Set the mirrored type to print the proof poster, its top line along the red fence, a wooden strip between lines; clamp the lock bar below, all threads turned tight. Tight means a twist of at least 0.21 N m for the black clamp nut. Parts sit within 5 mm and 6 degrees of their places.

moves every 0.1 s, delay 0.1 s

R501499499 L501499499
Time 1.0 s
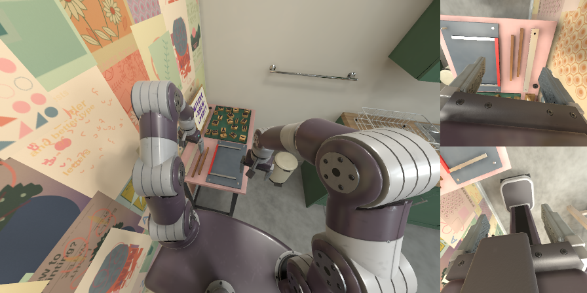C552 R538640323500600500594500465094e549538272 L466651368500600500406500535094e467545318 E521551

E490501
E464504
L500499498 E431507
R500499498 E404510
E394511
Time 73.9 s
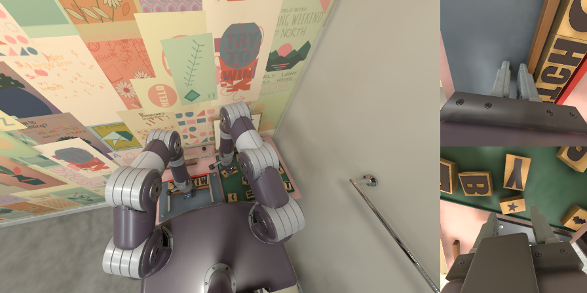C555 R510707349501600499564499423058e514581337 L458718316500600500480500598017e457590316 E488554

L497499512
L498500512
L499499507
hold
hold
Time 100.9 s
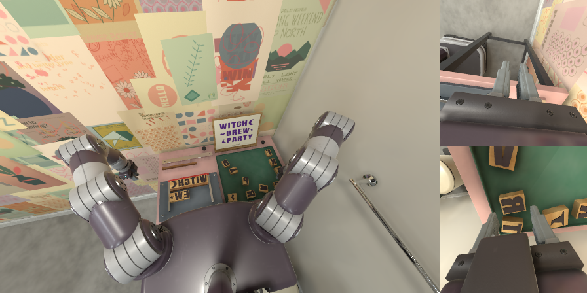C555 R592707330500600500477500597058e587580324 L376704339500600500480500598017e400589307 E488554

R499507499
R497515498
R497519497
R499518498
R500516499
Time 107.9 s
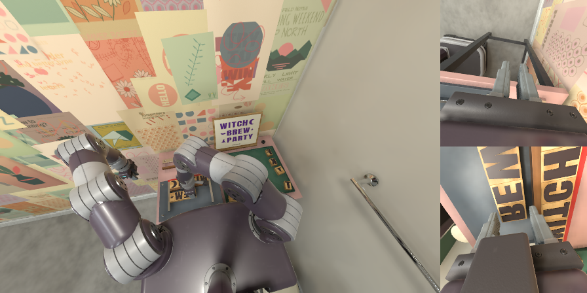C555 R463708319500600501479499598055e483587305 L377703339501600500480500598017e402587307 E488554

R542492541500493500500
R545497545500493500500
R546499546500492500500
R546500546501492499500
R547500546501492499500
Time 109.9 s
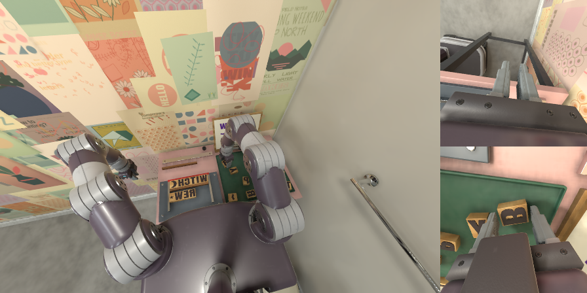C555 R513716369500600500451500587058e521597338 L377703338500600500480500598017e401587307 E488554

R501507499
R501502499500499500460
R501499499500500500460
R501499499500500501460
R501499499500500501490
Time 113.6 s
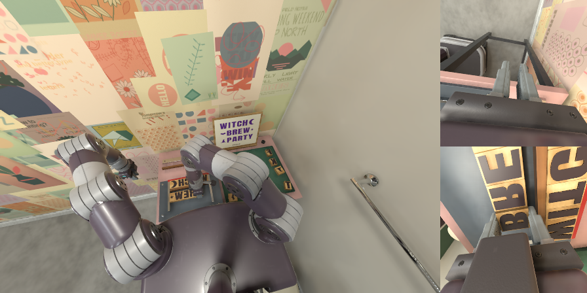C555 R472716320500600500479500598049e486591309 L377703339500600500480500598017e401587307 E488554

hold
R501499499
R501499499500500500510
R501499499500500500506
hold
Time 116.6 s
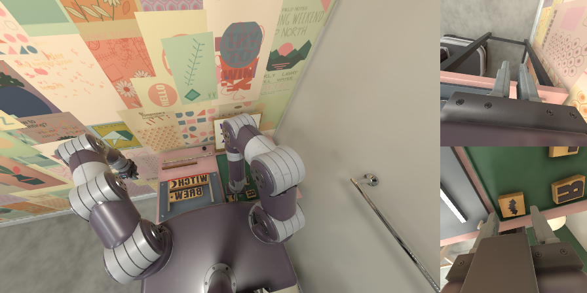C555 R521707312500600500600500509058e516581321 L377703339500600500480500598017e401588307 E488554

R500519499
R500519499
R501517499
R501513499
R501507498
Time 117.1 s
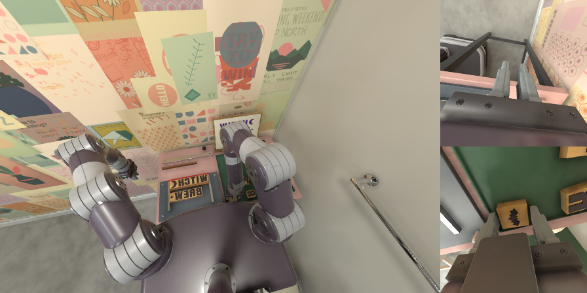C555 R521716312501600500600499509058e515590323 L377703339500600500480500598017e401588307 E488554

R501502499501500500460
R501500499501500500460
R501499500500500500490
R501499500500500500490
R501499500500500500490
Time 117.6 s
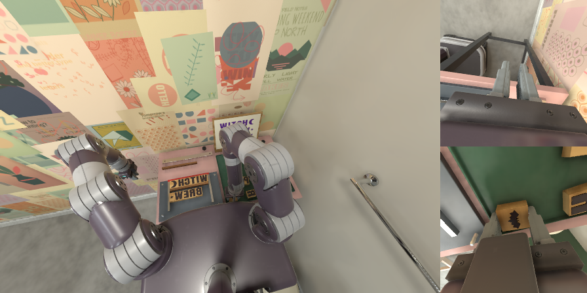C555 R521717312501600500600499509049e514592324 L377703339500600500480500598017e401588307 E488554

hold
hold
R501500499
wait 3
R501486499
R499474500500498501500
R491472502500488500500
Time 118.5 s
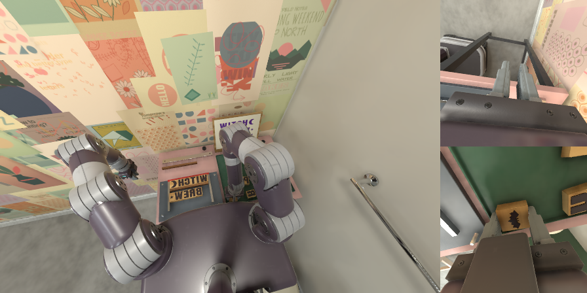C555 R521715312501600500600499509049e514590323 L377703339500600500480500598017e401588307 E488554

R482477504500477500500
R475486506500469500500
R472495506499466500500
R472499506499465500500
R472499507500465501500
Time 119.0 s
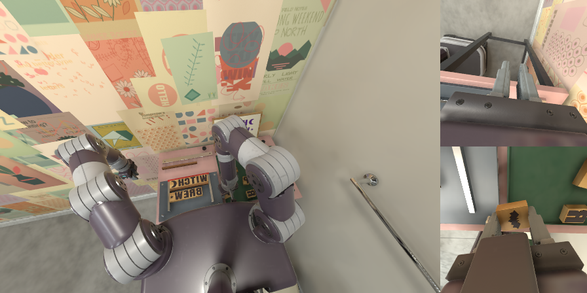C555 R509706315501600500584499554049e506579317 L377703339500600500480500598017e401588307 E488554

R473500507500465501500
R473500507500465501500
R473499507500465501500
R472499506500465501500
R473499506501465500500
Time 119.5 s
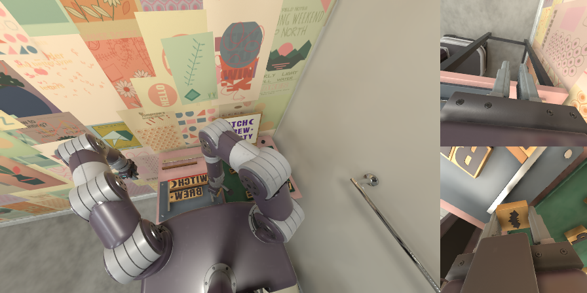C555 R494706319500600500534500594049e498579313 L377703339500600500480500598017e401588307 E488554

R474499506501466500500e493504490 Le500501501
R477499505500470501500e492504494
R482499504500476501500e493503498
R490499502500486500500e495502499
R497500500500495500500
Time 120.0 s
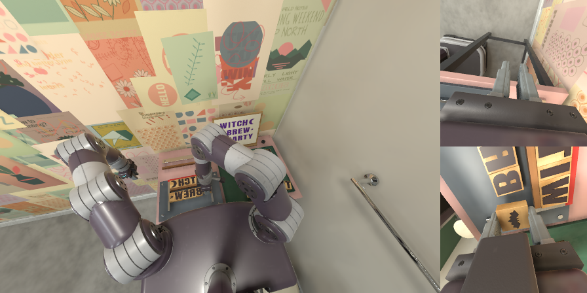C555 R482705322500600500481500598049e494580310 L377702339500600500480500598017e401587307 E488554

R501499499
hold
R501500499
R502506499
R502511499
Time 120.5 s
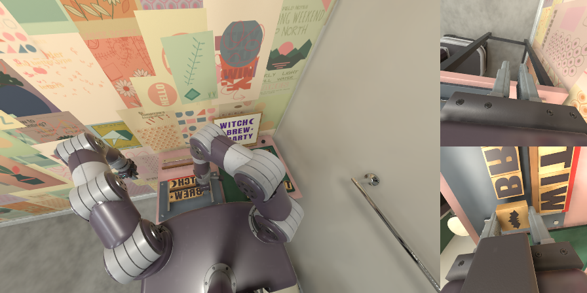C555 R482705322500600500480500598049e494580310 L377702339500600500480500598017e401587307 E488554

R502512499
R501510499
R500505499
R499502498
R499504499
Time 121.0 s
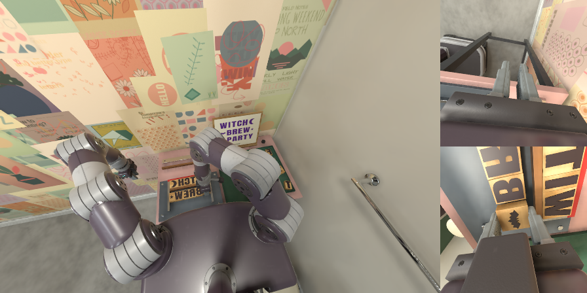C555 R482710322500600500480500598049e493585311 L377702339500600500480500598017e401587307 E488554

R500507499
R501508499
R502506499
R502503500
hold
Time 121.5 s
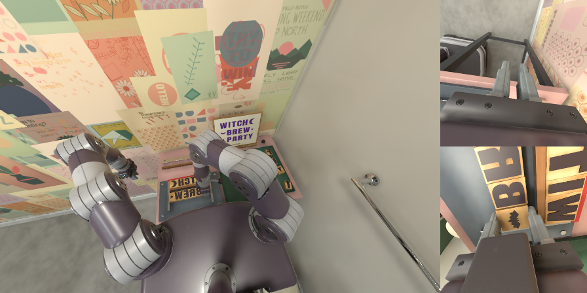C555 R482714322500600500480500598049e492588312 L377702339500600500480500598017e401587307 E488554

hold
hold
R500499499500500500510 L511500505500500500511
R500497499500500500506 L523501512
R501487500 L538502521
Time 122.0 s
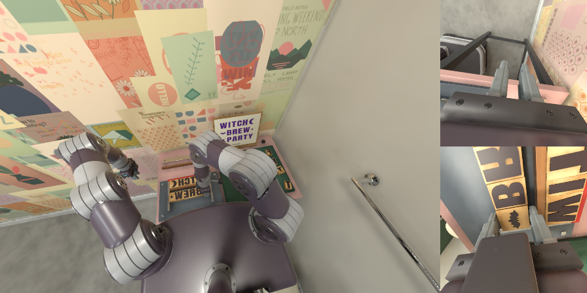C555 R482714322500600500480500598059e492589312 L380703340501600500480500598028e402587308 E488554

R505477501 L548503526
R522477506500499500500 L554504529
R542483511500498500503 L554504529
R555491515500498500500 L554504530
R560497516500498500500 L551504528
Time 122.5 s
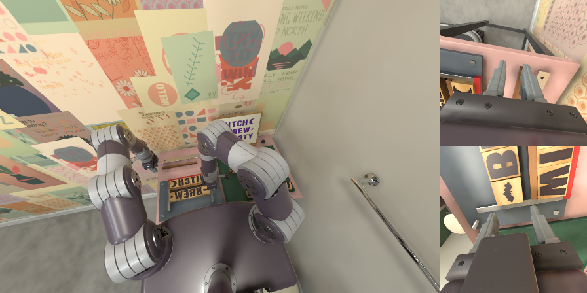C555 R493705325500600501478499598058e499580314 L405705354500600500480500598028e418588318 E488554

R562499516500498500500 L540503522
R561499517500498500500 L527502515
R561499518500498499500 L514500507
R561499518500497499500
R561498519
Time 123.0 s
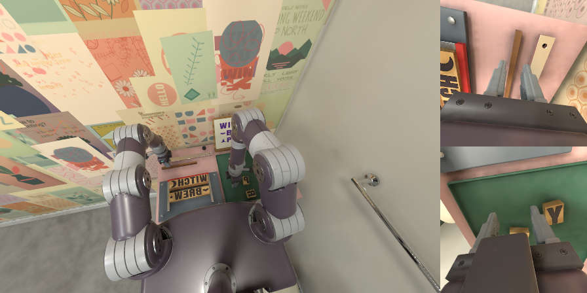C555 R524705333499600500474500597058e523578326 L420707362500600500480500598028e429592323 E488554

R561498520500498498500
R562499519501498498500
R562499519501498499500
R562498519500497499500e549502506
R562499519
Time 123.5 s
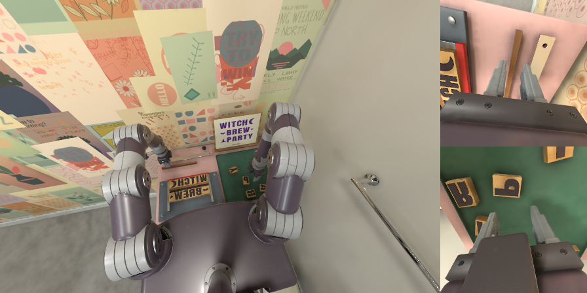C555 R559705343499600500470499595058e557579335 L419707362500600500480500598028e429592323 E488554

R562498519500498500500
R562499520500498500500
R561498520501497500500
R558499514
R546499511501498499500
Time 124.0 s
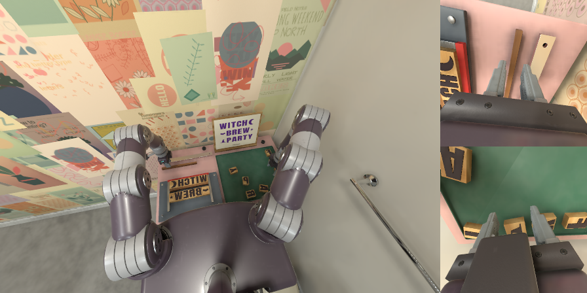C555 R587706352499600500466500594058e575582334 L419708362500600500480500598028e428593323 E488554

R531499508
R516499504
hold
hold
hold
